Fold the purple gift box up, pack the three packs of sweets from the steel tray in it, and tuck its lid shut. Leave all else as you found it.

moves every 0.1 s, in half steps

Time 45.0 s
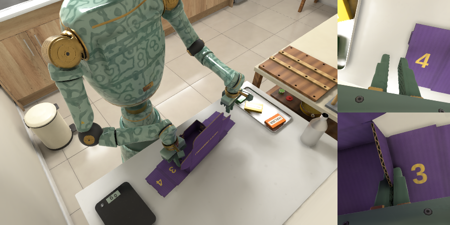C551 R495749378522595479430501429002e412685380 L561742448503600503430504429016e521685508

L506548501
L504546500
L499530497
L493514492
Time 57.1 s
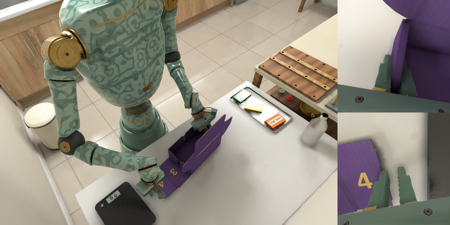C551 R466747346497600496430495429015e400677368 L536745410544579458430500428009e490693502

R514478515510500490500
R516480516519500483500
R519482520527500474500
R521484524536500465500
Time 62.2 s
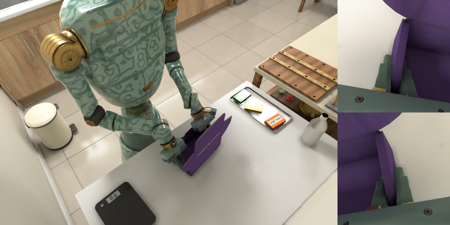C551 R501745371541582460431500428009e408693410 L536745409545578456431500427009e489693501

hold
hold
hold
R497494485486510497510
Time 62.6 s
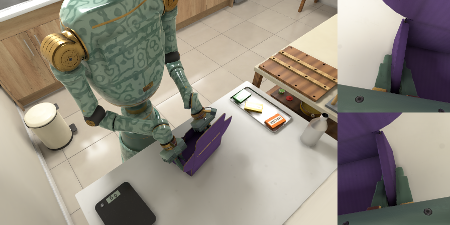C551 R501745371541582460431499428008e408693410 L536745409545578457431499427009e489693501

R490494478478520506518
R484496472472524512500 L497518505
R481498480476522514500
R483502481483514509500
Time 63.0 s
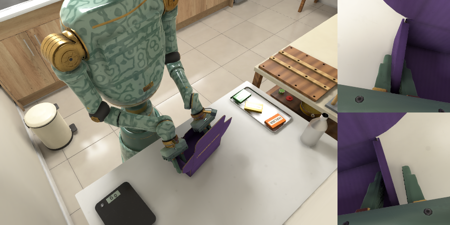C551 R499744369529578445423485438028e412692416 L535746408543579457430499428009e489693500

R488510484491508504495
R491516483 L504514509499502497500
R491520483
R488524484
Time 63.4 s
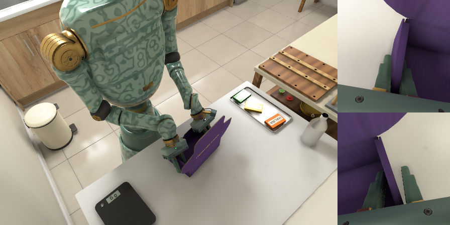C551 R499744369529577442422484440025e413692417 L535746408543579457430499428009e489693500

R488526484497504505519
R492526486
R494524490498504503521
R500522493
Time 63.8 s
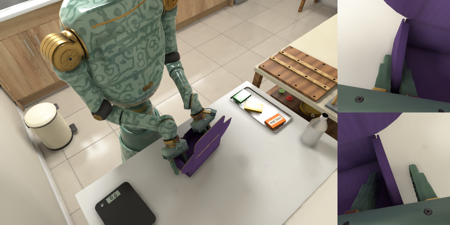C551 R498745368526577442421482441048e414692417 L535746408543579457431499428009e489693500

R503522495498500499500
R503522495
hold
hold
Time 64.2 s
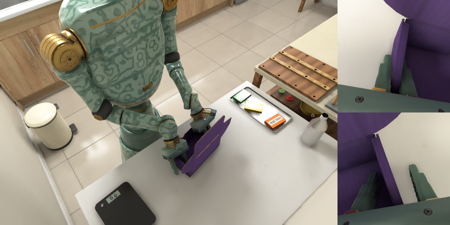C551 R498746369525578443422482441048e415692417 L535746408544579458431500428009e489693500

R505512496501494491492
R508502498506488485476e468504472
R513494501511482481500
R516490504516476477488
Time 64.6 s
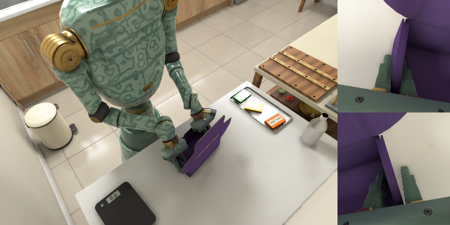C551 R499745369532579448424489436024e411693414 L535746408544579458431500428009e489693500

R511492504510482483500
R505494503504492493494
R503498502501498498488
R503500499
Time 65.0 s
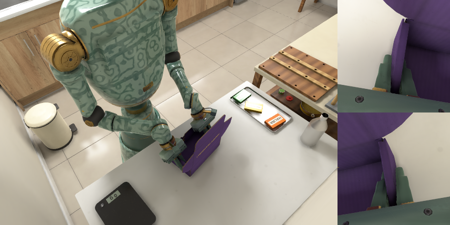C551 R501744370544579457431500428009e406693410 L535746409543579457430499428009e490693501

hold
hold
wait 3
R490500490493510505510
R481500480485518514518
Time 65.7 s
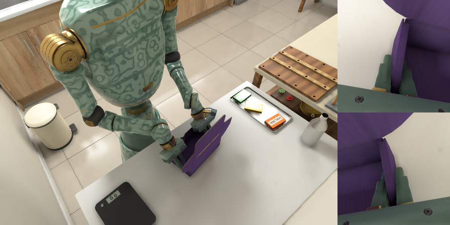C551 R500744370543579456430498429013e407693411 L535746409543579457430499429009e490693501

R475502474480524519500
R478500478480522519500
R480506479486516513500
R484512479492508507494
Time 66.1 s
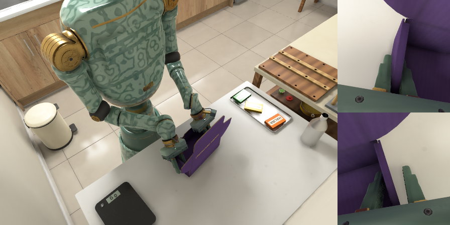C551 R498744368529577443422484439029e412692416 L535746408543579457430499429009e489693500

R486518480
R486524480
R484528479
R483528481498506508516
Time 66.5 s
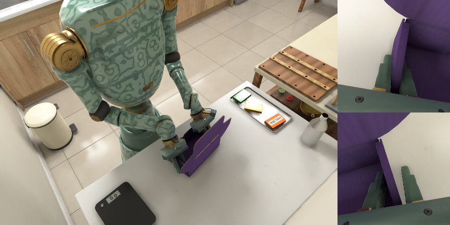C551 R499744368530576443422485439026e412692416 L535746408543579457430499429009e490693500

R487528483
R495526493497504505505
R502522497
R505522499
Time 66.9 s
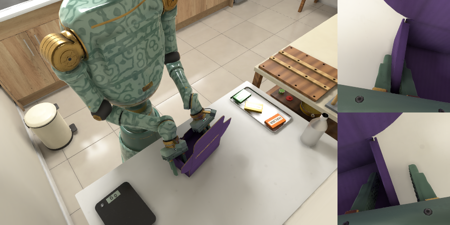C551 R497745368525578443421482441048e414692417 L535746408543579457430499428009e490693500

hold
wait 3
R504522498
R505524499
R505526499
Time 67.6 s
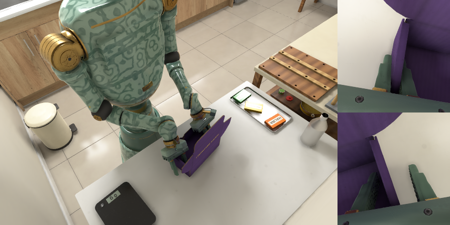C551 R498746368526578443422482440048e415692417 L535746409544579457431500428009e489693500

hold
hold
R502516497492502498500
R502508497492502498494
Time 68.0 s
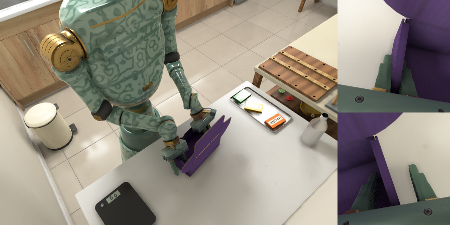C551 R498746368526579444422482439048e414692417 L535746409544579457431500428009e489693501

R500502496
R500498496492502498494e494502494
R500498496
hold
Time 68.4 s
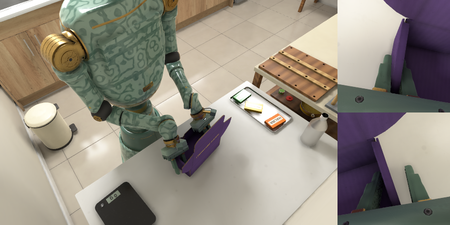C551 R498745368526577442422481440036e414692417 L535746409544579457431500428009e489693501

R500502496497502498500
R500506496
R500508496
R500512496
R499516497
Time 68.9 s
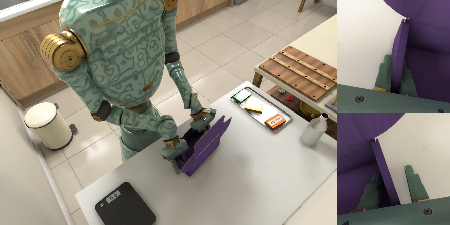C551 R498745368526577442422482440036e414692417 L535746409544579457430500428009e489693501

R499518497
R499520497
R499522495
R499524495
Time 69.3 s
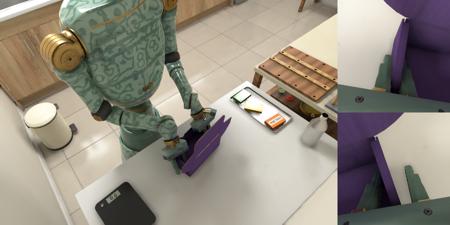C551 R498746368526577442422482440036e414692416 L535746409544579457430500428009e489693501

R499524495
hold
hold
hold
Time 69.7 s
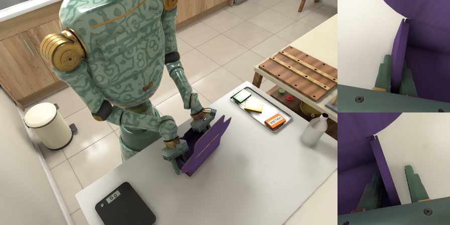C551 R498746368525578443422482440036e415692417 L535746409544579457430500428009e489693501

R499512495495500497510 L504506505499502497537
R499502495 L504494505
R500480493 L504472505
R500454496e491500495 L502448501
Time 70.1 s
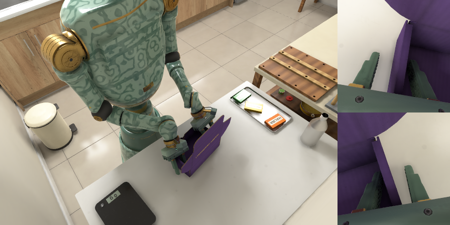C551 R498745368526578442422482440035e414693417 L536743410544579457430500428046e489693502

R501430498e493500496 L498416499
R498418499498498499504e496500500 L501398505500500500503
R489414499504486505500e488500498 L518416540505490507500
R479422500507470511507e476502489 L538448579507480516504
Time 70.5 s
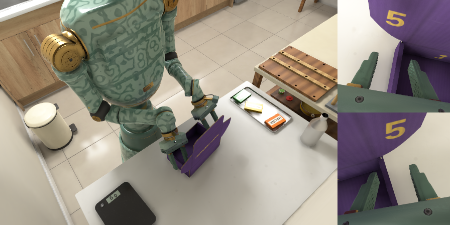C551 R497728367528578444424481437050e412693416 L537725413544580459432500427049e485693502

R467444502512454516500e462502474 L550482607510474519500e490498522
R458470501515442518507 L555506621511472520504e496498528
R453484501517436519500 L559516626513470521500e499498522
R453488501519434520506 L558518628514470524503e503500515
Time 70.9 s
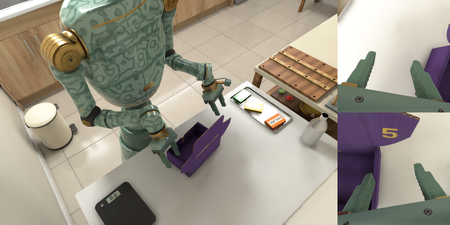C551 R489719368536586464457481412064e403693409 L548724437538589473448496415057e484693507

R452488503519434520500 L557516625512470523500e511500509
R450486503518434522507 L556516627513468521504e518500505
R450488503518436522500 L555516626513468521500
R449488501519436520503 L554514623512470523500
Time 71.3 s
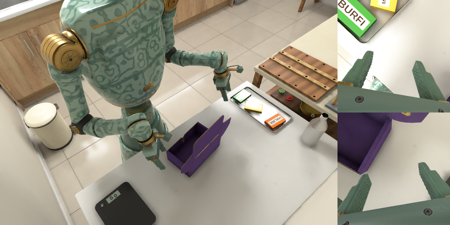C551 R479716368532594492505490401077e397691398 L560727464527596488468497405064e487693509

R456490500516446516500 L545512602510476519500
R465492501511460513500 L533508574508482514500
R479496500507478508500 L519504543507488508500
L507502516503496502503
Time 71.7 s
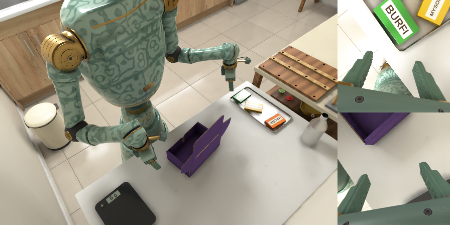C551 R471715368523597508535500406080e395688388 L568729480517598496482500402064e493693508

hold
R499500502500500500500
hold
hold
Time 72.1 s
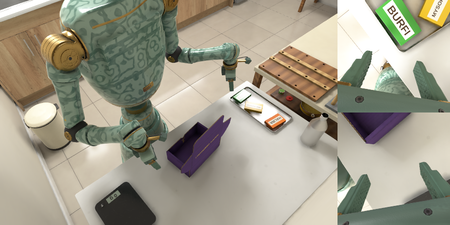C551 R471715368523597509535500406080e395688388 L568729480517598497482500402067e493693508

hold
hold
hold
R501500503 L498500503
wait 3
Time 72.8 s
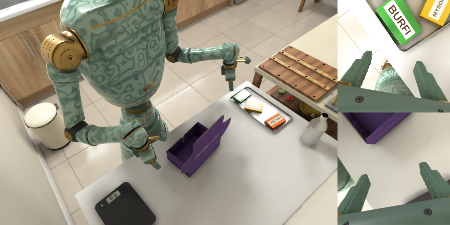C551 R471715369523597509535500406080e395688388 L568729481517598497482500402067e493693508

B502503495
B507510481
B514518463
B520524451
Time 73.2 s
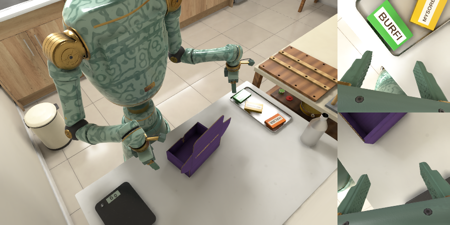C551 R470715368524597507530500405080e396688392 L573729475517598496476500403067e500693506

B520525450
B516521459
B509512476
R495498501
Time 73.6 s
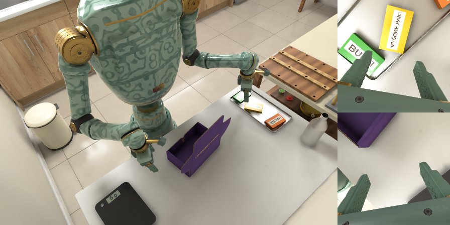C551 R470715366524597505518500402080e398688398 L585730460516598494465500406067e515693500

hold
hold
hold
L504504500
